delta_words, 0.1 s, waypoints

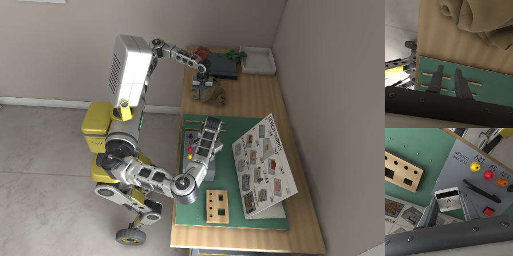R 123 981 670, 0 100 0, -63 0 78, 43. L 105 1024 1115, 0 100 0, 100 0 -3, 23. Base. Camera 1988, 4 76 64, 100 -5 0

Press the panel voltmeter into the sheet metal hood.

R right 6 up 5 away 19 cw 18 close 10 L up 1 tipaway 0 B500500500
